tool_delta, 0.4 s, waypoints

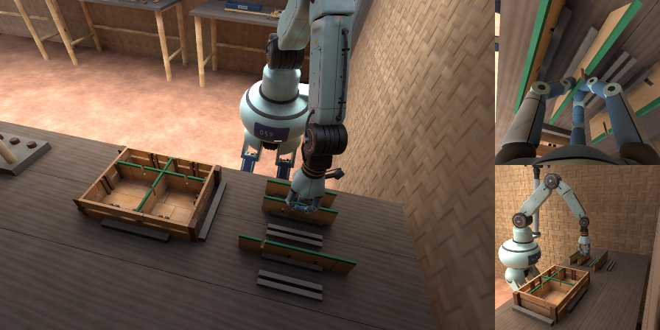R 190 577 418, 0 100 0, -22 0 -98, 1, tips 0 -11 146, 5 6 143, -6 6 143. Base. Camera 1421, 4 71 71, 100 -6 0

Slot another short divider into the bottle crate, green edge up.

R499501430500500500521t500526483i478482480m525483478
